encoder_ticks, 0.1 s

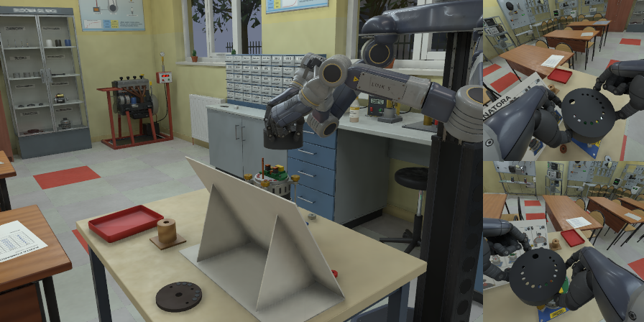R joints 37 39 -53 117 18 -95 68, 510 -138 1113, 20 42 -89, 88 -47 -2, 33, tips 10 13 124, 14 78 125, 7 44 64, -10 42 57, -22 42 51. L joints 23 70 -70 79 73 -61 32, 553 -46 1119, -23 -41 -88, -89 46 2, 30, tips 10 -18 124, 13 -81 125, 6 -44 64, -10 -43 57, -22 -42 52. Torso joints 700. Base. Camera 1110 864 1360, -41 -87 -28, -90 43 -3
2475,2486,1441,3375,2253,964,2826,33,10,13,124,14,78,125,7,44,64,-10,42,57,-22,42,51,2304,2848,1255,2952,2883,1350,2407,30,10,-18,124,13,-81,125,6,-44,64,-10,-43,57,-22,-42,52,700,0,0,2048

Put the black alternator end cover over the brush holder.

2520,2461,1424,3364,2226,992,2832,19,19,25,123,15,70,124,7,45,63,-10,43,56,-21,42,51,2221,2852,1264,2861,2913,1373,2332,15,15,-22,124,15,-74,125,6,-45,64,-10,-43,56,-21,-41,52,701,0,0,2048
